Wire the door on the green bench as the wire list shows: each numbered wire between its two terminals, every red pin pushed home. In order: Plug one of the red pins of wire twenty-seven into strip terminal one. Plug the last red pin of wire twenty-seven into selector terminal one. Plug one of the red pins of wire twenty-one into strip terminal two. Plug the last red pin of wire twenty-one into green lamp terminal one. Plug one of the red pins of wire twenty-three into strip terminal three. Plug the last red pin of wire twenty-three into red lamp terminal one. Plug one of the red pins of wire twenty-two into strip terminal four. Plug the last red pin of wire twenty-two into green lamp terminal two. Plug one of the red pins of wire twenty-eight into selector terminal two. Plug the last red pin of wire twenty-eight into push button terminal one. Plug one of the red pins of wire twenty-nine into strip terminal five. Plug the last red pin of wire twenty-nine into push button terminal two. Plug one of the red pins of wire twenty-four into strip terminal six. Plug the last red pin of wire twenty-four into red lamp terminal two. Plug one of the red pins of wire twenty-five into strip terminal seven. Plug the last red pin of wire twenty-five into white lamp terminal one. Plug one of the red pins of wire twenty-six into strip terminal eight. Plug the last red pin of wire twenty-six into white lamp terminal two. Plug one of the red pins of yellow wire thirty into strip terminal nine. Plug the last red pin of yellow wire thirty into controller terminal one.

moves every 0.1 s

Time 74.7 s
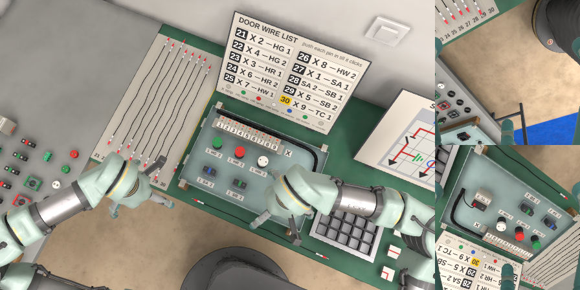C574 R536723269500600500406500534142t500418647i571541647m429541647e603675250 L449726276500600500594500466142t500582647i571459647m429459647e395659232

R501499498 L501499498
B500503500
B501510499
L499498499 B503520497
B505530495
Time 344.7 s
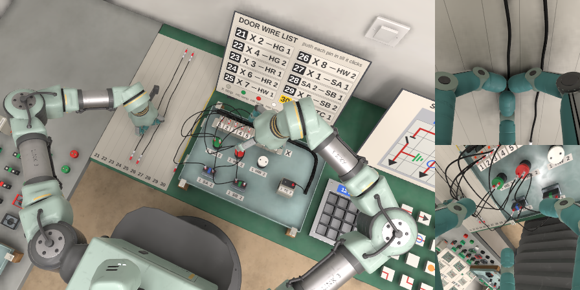C574 R523726315467593513509517402078t500453646i541524646m459523647e583683252 L438797348500600500600500505006t500509632i509495632m488493631e376711325

R502461502507500514500 Lt500496500i496502500
R503460502508500515500 Lt500496500i496502500
R502466501507500514500 Lt500495500i496502500
R501478500504500510500 Lt500495500i495503500
R500489500 Lt500498499i499501499
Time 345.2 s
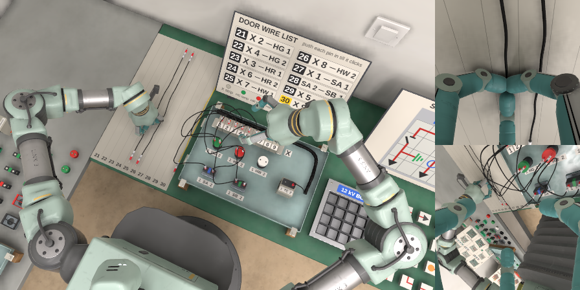C574 R523711316450584522504527404078t500453646i541524646m459523647e587685247 L438797348501600500600499504003t500505634i506495634m487492632e376711325

Lt500497497i496503497m503502499
L499501499t500495496i494505495m505503498
L499492499
L499482499500500501500
L500471500500502500500
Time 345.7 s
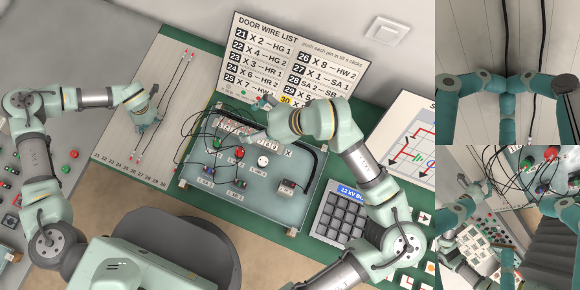C574 R523711316449583521504527404078t500453646i541524646m459523647e588685247 L437794348500600500600500504000t500505633i506495633m491495630e376710325

L501464501500505500500
L503456502500509500500
L503449504500511500500
L504445505500513500500
L503444506500513500500
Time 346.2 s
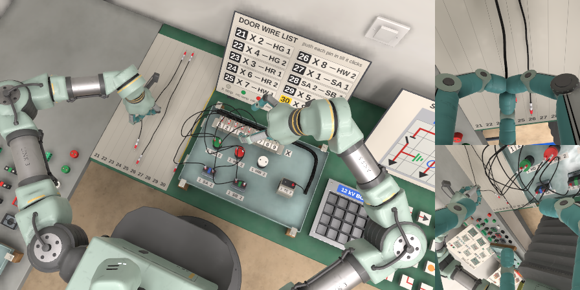C574 R523711316449583522504527404078t500453646i541524646m459523647e588685247 L439774350500600500599500489000t500505633i506495633m491495630e374700325

L503446505500513500500e506467501
L503450504500511500500
L502459503500509501500
L502469502500507501500
L501481501
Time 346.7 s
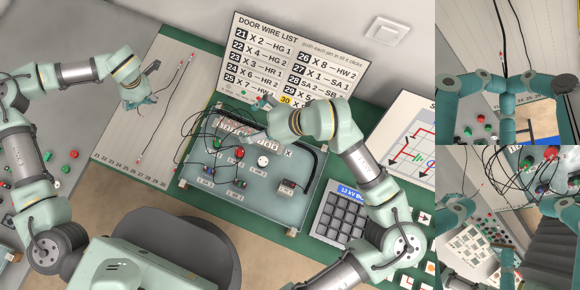C574 R523711316449583522504527404078t500453646i541524646m459523647e588685247 L440755352500600500597500475000t500505633i506495633m491495630e375687325

L501491500500502500500
hold
hold
hold
hold
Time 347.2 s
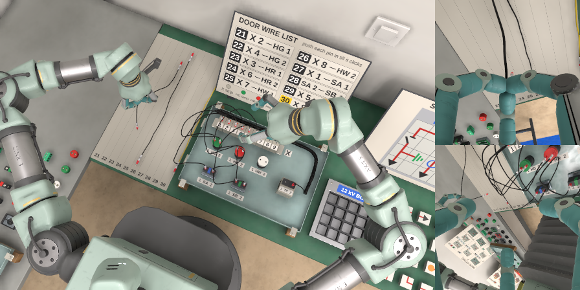C574 R523711316449583522504527404078t500453646i541524646m459523647e588685247 L440754353500600500596500474000t500505633i506495633m491495630e375686325

L500499498
L499499498
hold
hold
hold
